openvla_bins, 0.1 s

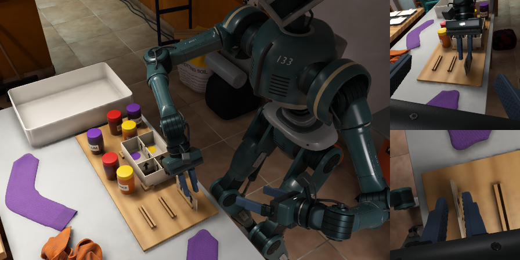R -12 182 1192, 25 93 28, -85 35 -40, 20. L 149 163 973, -74 -17 65, 66 -10 74, 110. Base. Camera 993, 0 -76 -65

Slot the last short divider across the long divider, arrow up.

128 133 132 128 128 128 47 128 128 128 128 128 128 255 128 128 128
